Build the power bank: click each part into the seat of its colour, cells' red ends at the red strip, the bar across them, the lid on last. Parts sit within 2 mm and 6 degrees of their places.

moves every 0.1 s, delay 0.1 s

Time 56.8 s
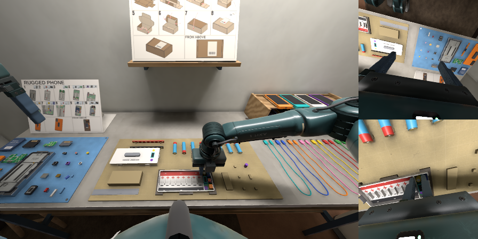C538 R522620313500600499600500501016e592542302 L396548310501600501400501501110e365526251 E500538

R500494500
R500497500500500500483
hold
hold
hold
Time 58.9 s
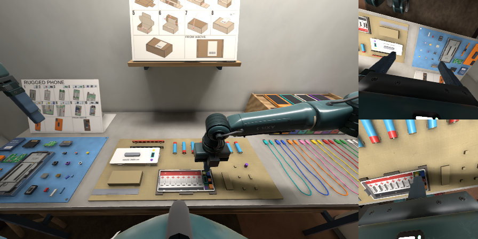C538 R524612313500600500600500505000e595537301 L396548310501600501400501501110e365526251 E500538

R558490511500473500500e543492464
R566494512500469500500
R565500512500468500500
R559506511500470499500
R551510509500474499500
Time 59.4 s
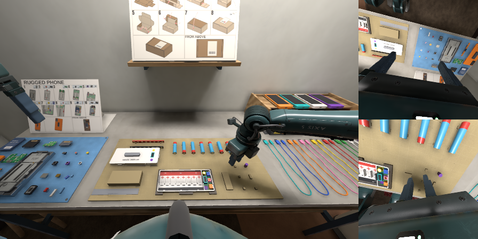C538 R557610320499600500582501557026e618537278 L396548310501600501400501501110e364526251 E500538

R536509506500482499500
R523506504500489500500
R510503503500495500500
R503501501
hold
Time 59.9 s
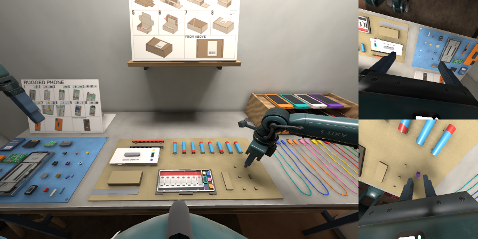C538 R568613322499600500570501571026e622539272 L396548310501600501400501501110e365526251 E500538

hold
hold
R499506500500499499500
R499512500
R500513500
R500511500
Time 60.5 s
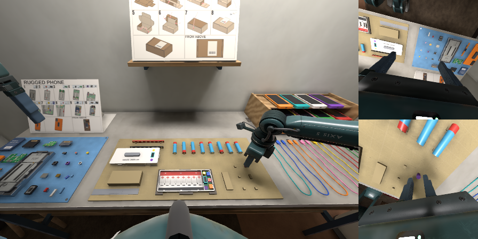C538 R568616322500600500570500572026e621540273 L396548310501600501400501501110e365526251 E500538

R500508500
R500506500
hold
R500501500499500500474
hold
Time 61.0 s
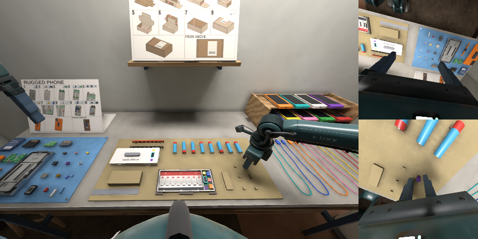C538 R568619322500600500570500572026e621541273 L396548310501600501400501501110e365526251 E500538

hold
hold
hold
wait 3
R500495500e500495500
R499489500
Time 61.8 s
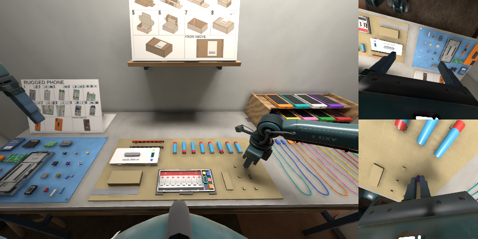C538 R568619322500600499570501572011e621541274 L396548310501600501400501501110e365526251 E500538

R493488497
R485491493
R469490486
R456489480
R450491476e481493526
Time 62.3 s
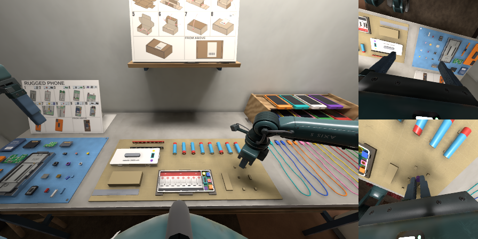C538 R558614317500600499570500572011e619540276 L396549310500600501400500501110e364527251 E500538

R449496476500500501500e476492529
R449501476e471498532
R451505476e467503533
R455508478e466505531
R461510482e466505527
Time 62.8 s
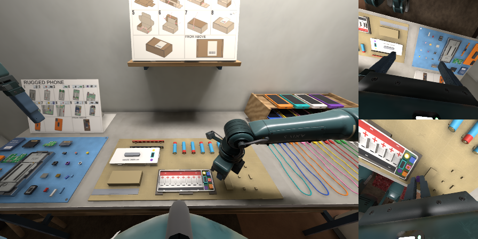C538 R532613304501600499570501572011e606537292 L396547310500600501400500501110e365526251 E500538

R472508487
R483505492
R492503496
hold
hold
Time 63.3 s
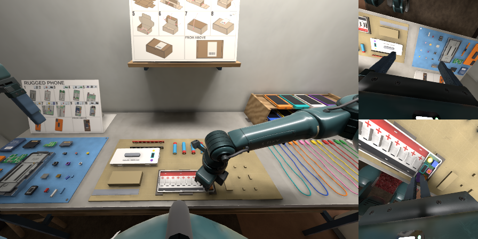C538 R522617299500600499570501572011e594540301 L396548310501600501400501501110e364527251 E500538

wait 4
R501502501
R501504501501500500500
R500507500
R500508500
R500507500
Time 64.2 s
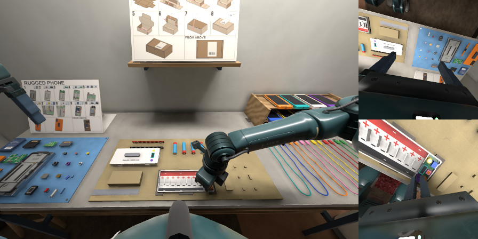C538 R522618300500600499570500572011e594540301 L396548310501600501400501501110e364527251 E500538

R500504500
hold
R500501500500500500510
R500500500500500500506
R500500500
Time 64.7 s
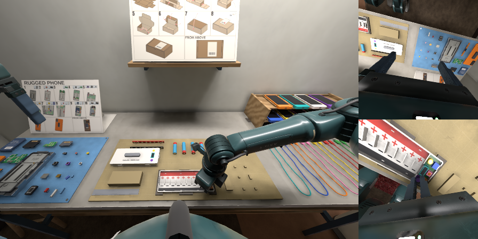C538 R522620300500600499570500572014e594542301 L396548310501600501400501501110e364527251 E500538

hold
hold
R500497500
R500494500
R500495500
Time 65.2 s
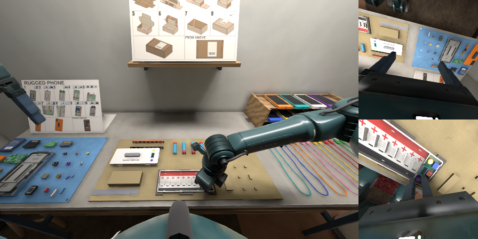C538 R522619300500600499570500572017e594542301 L396548310501600501400501501110e364527251 E500538

R500498500500500500483
hold
hold
hold
hold
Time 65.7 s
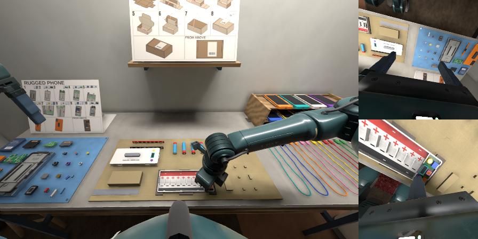C538 R522619300500600499570500572000e594541301 L396548310501600501400501501110e364527251 E500538

R500504500
R500508500
R500511500
R500512500
R500514500
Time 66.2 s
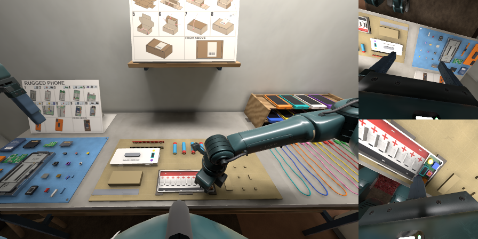C538 R522620300500600500570500572000e594542302 L396548311501600501400501501110e364527251 E500538

R500515500
R500516500
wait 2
R500505500 L505504506499504500500
R501494500 L512509512500509500460
R508481500 L524518521500517500460
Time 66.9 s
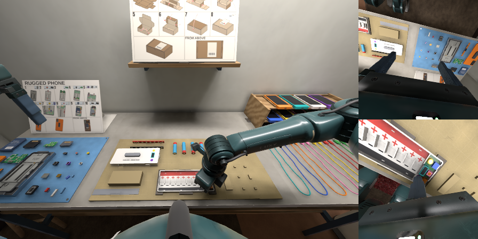C538 R522620300500600500570500572000e594542301 L397550312501600500400501505109e365526253 E500538

R518468500 L533525527500525500460
R537458501e538474468 L538530530500528500460
R552451501 L539533532500529500460
R559448500 L539535532501529499460
R561452500 L539536531501529499460e521493537
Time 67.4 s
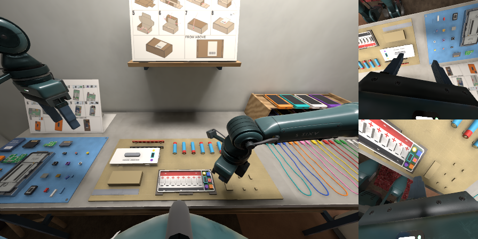C538 R539599300500600500570500572000e615531281 L415564326500600500413500549064e373520269 E500538

R561469500 L538539532501529499460e524496538
R560488500 L538541532500528500500
R561500501 L538544532500528500500
R561504501 L538545532501529499500
R561507500 L538548533501529499500
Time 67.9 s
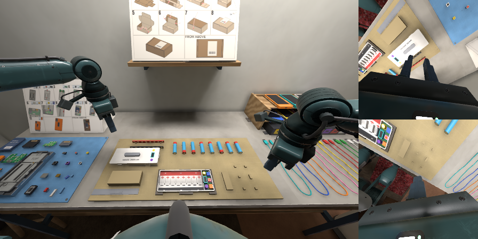C538 R567588301499600500570501572000e628536255 L434582341500600500444500583024e384520286 E500538

R560509500 L538549532501529500500e539520538
R555510501 L535545529501526500500e538520532
R547509501 L530539525501522499500e533522525
R533507500 L521529518501516499500
R520504500 L513518512501510500500
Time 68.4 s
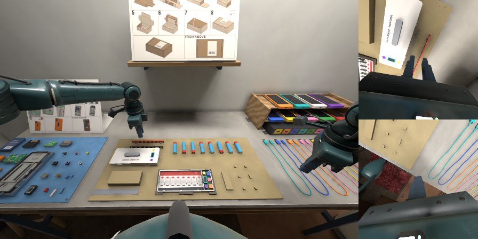C538 R596593301499600500569500572000e631545234 L453606356500600500490500599020e403531304 E500538

R509502500 L505508506
hold
hold
hold
hold
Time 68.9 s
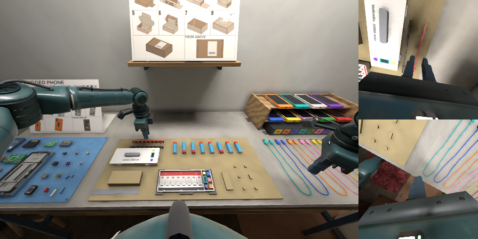C538 R602594301500600501569500572000e631546231 L456611360500600500498500600020e408534307 E500538

L501506499500501499497
L501511499500501499497
L500514499500501500500
L500513500
L500513500
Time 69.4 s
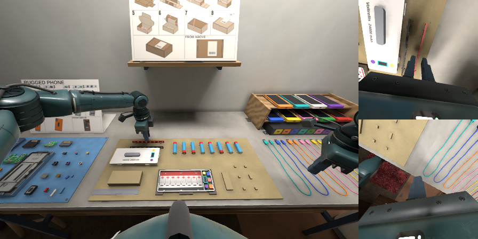C538 R601594301500600501569500572000e631545232 L456615359501600500500500600017e408536307 E500538

L500512500
L500510500
L500506500
L500503500
L500501500501500500483
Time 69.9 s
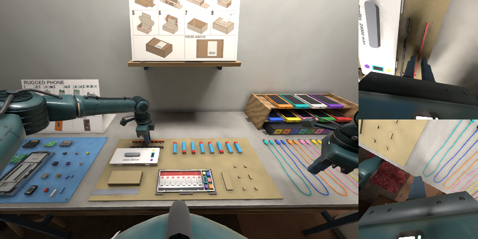C538 R601594301500600501569500572000e631545232 L456620359501600500500500600017e408540307 E500538

hold
L500500500500500500500
hold
hold
L500500500
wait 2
L500494500
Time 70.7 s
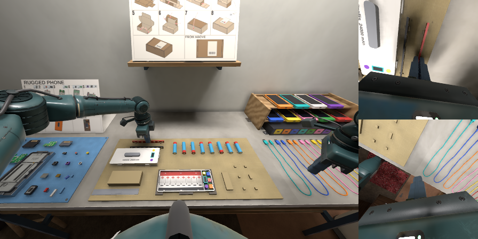C538 R601594301500600501569500572000e631545232 L456620359501600501500499600003e408540307 E500538

L501488499e500489499
L506480494e499484498
L514477486
L528478473
L539484461
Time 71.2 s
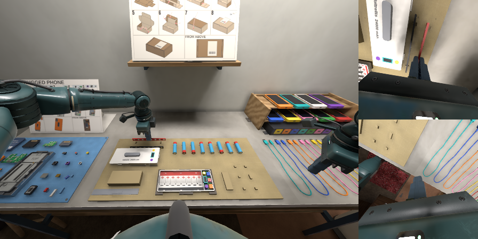C538 R601594301500600501569500572000e631545232 L460611355501600501500499600003e408534307 E500538

L545490455
L546495454e520489506
L546501455e526492508
L545507456e529498509
L541512459e530503509
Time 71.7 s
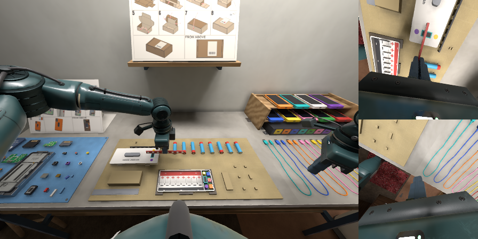C538 R601594301500600501569500572000e631545232 L484609331500600501500499600003e416528309 E500538

L535515465e531506508
L524513475e522504505
L515509485
L507504494
hold
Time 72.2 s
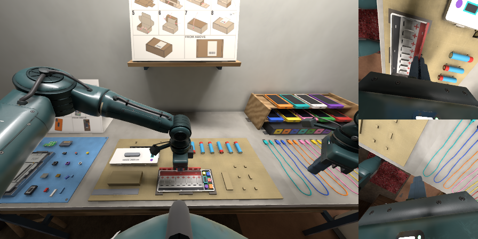C538 R601594301500600501569500572000e631545232 L498615317501600501500499600003e429530312 E500538

hold
L500500500
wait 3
L500502500
L501505500
L501509500
L500510500
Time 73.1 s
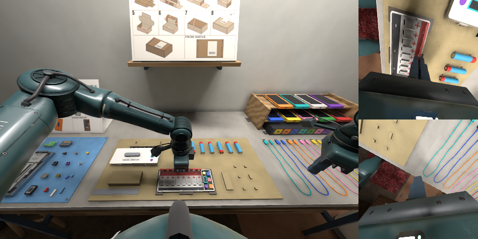C538 R601594301500600501569500572000e631545232 L499616317501600501500499600003e430531312 E500538

L500508501
L500505501
hold
L500501499500499500510
L500500499499499500506
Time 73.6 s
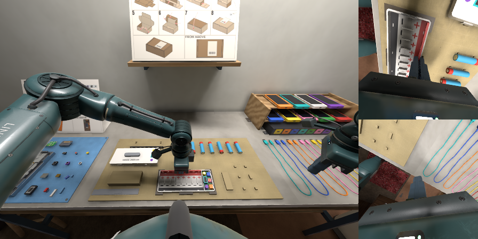C538 R601594301500600501569500572000e631545232 L499619317501600501499499600003e431533313 E500538

L500500499499500500500
hold
hold
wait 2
L500497501
L500494501
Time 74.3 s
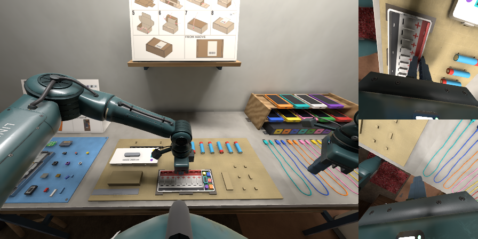C538 R601594301500600501569500572000e631545232 L499619317501600500499500600008e430533313 E500538

L500494500
L500497500500500500492
L500499500
hold
hold
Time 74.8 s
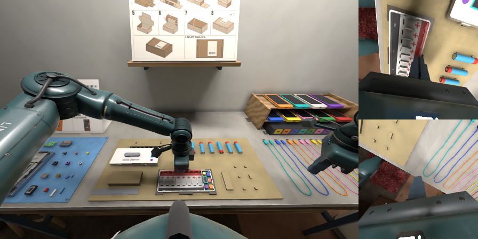C538 R601594301500600501569500572000e631545232 L499617317501600500499500600000e430532312 E500538

L500501500
L500504500
L500508500
L500511500
L500514500
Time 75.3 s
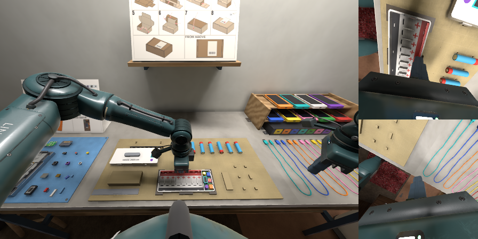C538 R601594301500600501569500572000e631545232 L499618317501600500499500600000e430533313 E500538

R500501501499500500500 L500515500
L500516499
hold
L500517499
R501500502
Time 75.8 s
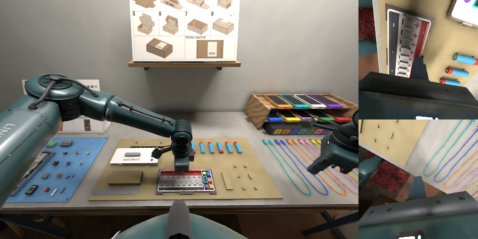C538 R602594302500600500569500572000e631545233 L499619318501600501499499600000e431533313 E500538

hold
L499516499
L499510499
L499505499
R500500501 L500501499
L500497500e500494499
Le500493499
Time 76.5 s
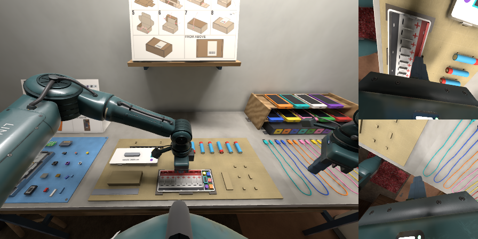C538 R602594301500600500569500572000e631545232 L499618317501600500499500600000e430533313 E500538

L500499500
L500505499
L500511500
L500514500
L500518500
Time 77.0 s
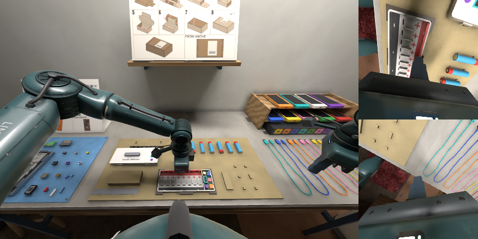C538 R602593302500600500569500572000e631545232 L499618318501600500499500600000e431532313 E500538

L499519500
hold
hold
hold
L500509500
L500498500
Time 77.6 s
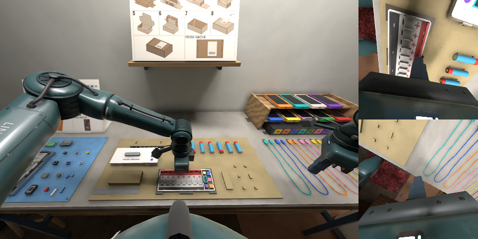C538 R602594302500600500569500572000e631545233 L499618318501600501499499600000e431532313 E500538

L500489500
L499482501
L493484505
L486491511500500500510
L472492521500500500509e475493494
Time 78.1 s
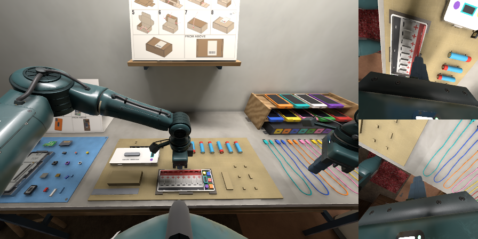C538 R602593301500600500569500572000e631545232 L497612319501600500499500600000e428529312 E500538

L460489530
L454491535
L453496536
L454502535e472504490
L454506534e477505491
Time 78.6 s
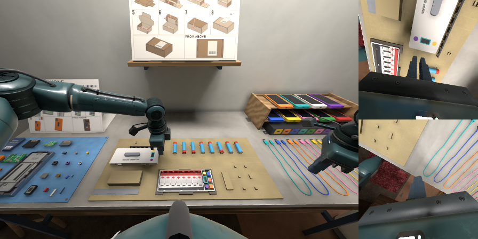C538 R602594301500600500569500572000e631545232 L475609335501600500499500600008e412529307 E500538

L458509531e482508493
L464510527e487509495
L475508520
L485506512
L493503505
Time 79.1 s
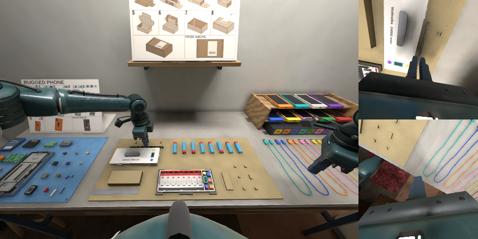C538 R602594301500600500569500572000e631545232 L457613349501600500499500600008e403532304 E500538

hold
L500500500
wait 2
L501505500
L501509500501500500500
L500510500
